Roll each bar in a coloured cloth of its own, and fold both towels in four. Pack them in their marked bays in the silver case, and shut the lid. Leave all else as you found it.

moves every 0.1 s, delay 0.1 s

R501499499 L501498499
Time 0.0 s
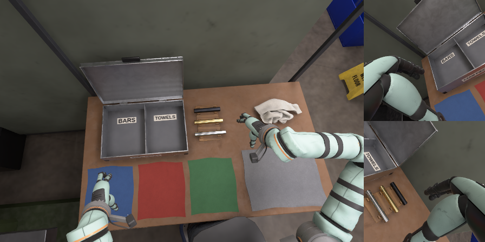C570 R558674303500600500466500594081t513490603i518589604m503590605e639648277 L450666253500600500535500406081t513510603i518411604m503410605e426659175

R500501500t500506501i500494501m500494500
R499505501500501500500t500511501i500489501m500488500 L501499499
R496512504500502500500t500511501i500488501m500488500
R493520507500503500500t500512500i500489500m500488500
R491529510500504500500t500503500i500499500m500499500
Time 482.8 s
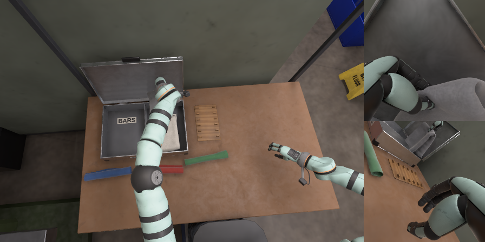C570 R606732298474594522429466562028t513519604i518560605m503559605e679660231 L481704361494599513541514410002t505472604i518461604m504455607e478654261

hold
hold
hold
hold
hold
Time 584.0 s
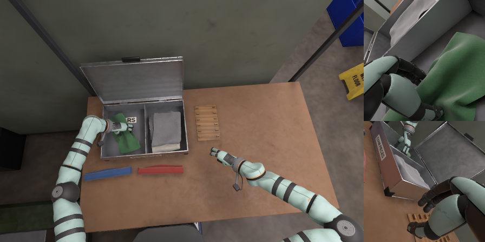C570 R541732292474594522428466561028t513519604i518560605m503559605e614660226 L430755327500600500406500467042t513488605i518433606m503433605e397701251

hold
Lt500494500i500506500m500505500
Lt500489500i500511501m500511501
Lt500488500i500511501m500511501
Lt500489500i500511500m500511500
Lt501490498i499507498m500504499
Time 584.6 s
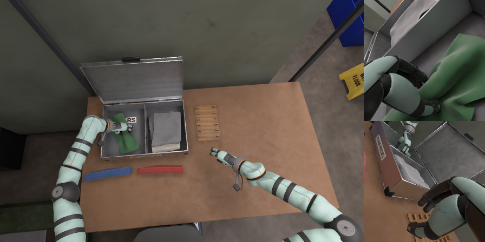C570 R541732292474594522428466561028t513519604i518560605m503559605e614660226 L430755327500600500406500467023t513479605i518443606m503443606e397701251

Lt502479493i499514495m500508497
Lt503469487i499520492m500511496
hold
hold
hold
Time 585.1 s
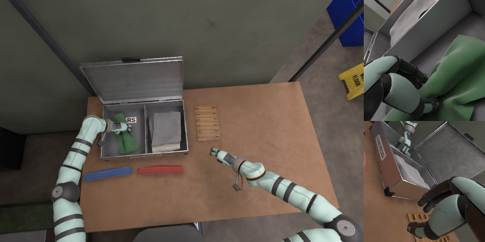C570 R541732292474594522428466561028t513519604i518560605m503559605e614660226 L430756327500600500406500467020t513476604i518444605m503444605e397701251

Lm501511496
Li499520493
hold
Lt503470487
Li499521492
hold
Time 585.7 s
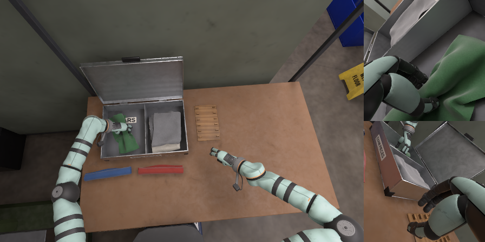C570 R541732292474594522428466561028t513519604i518560605m503559605e614660226 L430755327500600500406500467019t513476604i518444605m503444605e397701251

hold
hold
hold
L499498498
L499497498
L499493499
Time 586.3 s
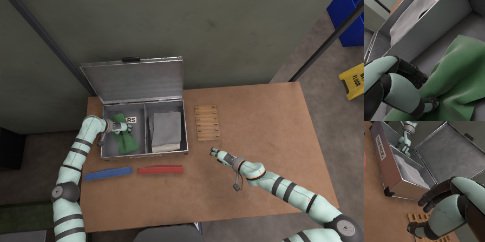C570 R541732292474594522428466561028t513519604i518560605m503559605e614660226 L430755327500600500406500467019t513476604i518444605m503444605e397701251

L498490498
L498487497500501500500
L497487497501503500500t503472488
L495489496502507500500i499519493
L493492495502510500500t502474489i499518493
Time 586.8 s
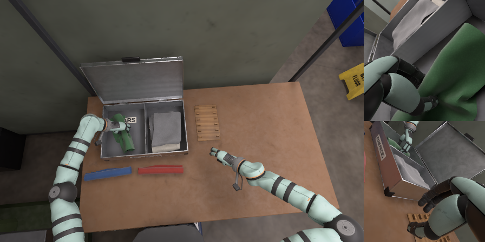C570 R540732292474594522428466561028t513519604i518560605m503559605e614660226 L429752327500600500405500469016t514474604i518446605m503445606e396699250

L493495496502511500500t502475490
L494496496502509501500t502476490i499517494
L496496496501506501500
L497496497500504500500t501477491
Li499516494m500510496
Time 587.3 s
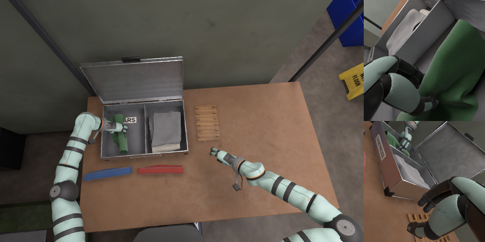C570 R540732292474594522428466561028t513519604i518560605m503559605e614660226 L426750326500600503401500485016t514474604i518446605m503445606e397698251

L500497498
L500497498501500501500t501478492i499516495
Lm501509496
Li500515495
Lt501479492
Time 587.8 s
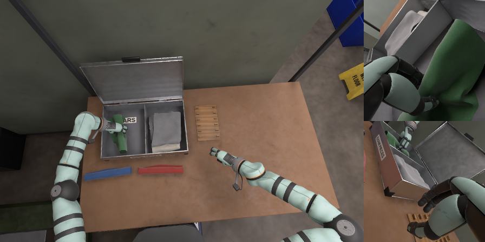C570 R540732292474594522428466561028t513519604i518560605m503559605e614660226 L425750326499600503401500487016t514474604i517446605m503446606e398698252

Lt501480493i500514495m500508497
Lt500481494
Li500513496
L500498498t500482494
L499500497i500512496
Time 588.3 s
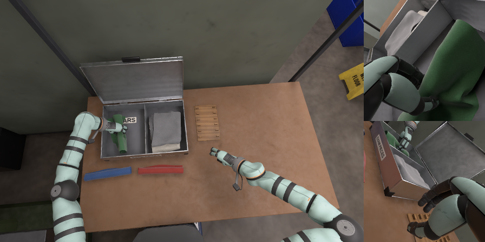C570 R540732292474594522428466561028t513519604i518560605m503559605e614660226 L425750326499600503401500487016t514475605i517447605m503446606e398698252

L499503497t500483494m501507497
L498504498t500484495i499511497
L498505498
L499504498
L499501498
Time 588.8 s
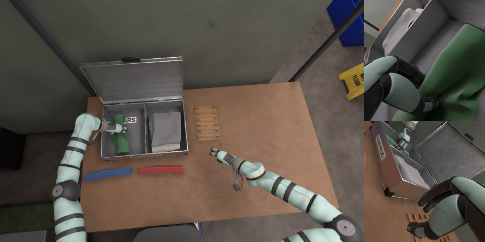C570 R540732292474594522428466561028t513519604i518560605m503559605e614660226 L425754325499600504401500487016t514475605i518446606m503446606e398700252

L499499498
Lt500485496i499510497m500506498
hold
Lt500486496
Li500510497
